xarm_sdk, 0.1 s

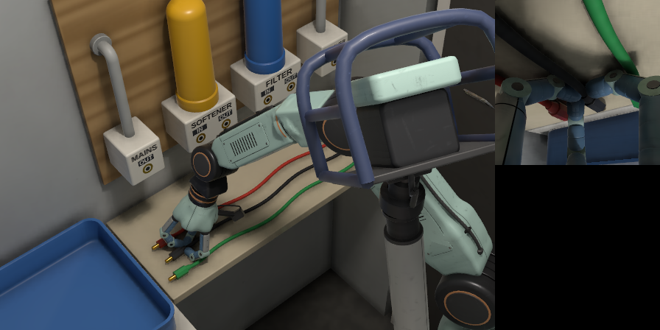R 488 286 1, 11 36 -93, -53 81 25, 4, tips 0 -4 130, 13 10 131, -9 3 129. Camera -422 738 1276, 57 -40 -72, -62 -78 -6
arm.set_servo_cartesian([487.5, 285.6, 1.0, 164.8, 16.4, -151.1])
arm.set_gripper_position(24)
arm.move_thumb(0.0, -4.0, 130.1)
arm.move_index(13.3, 10.2, 130.8)
arm.move_middle(-8.8, 2.9, 128.8)

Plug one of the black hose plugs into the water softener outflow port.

arm.set_servo_cartesian([485.6, 283.2, 3.0, 164.8, 16.4, -152.1])
arm.set_gripper_position(26)
arm.move_thumb(0.0, 10.1, 117.3)
arm.move_index(-9.7, -5.8, 111.8)
arm.move_middle(8.1, -5.0, 113.4)
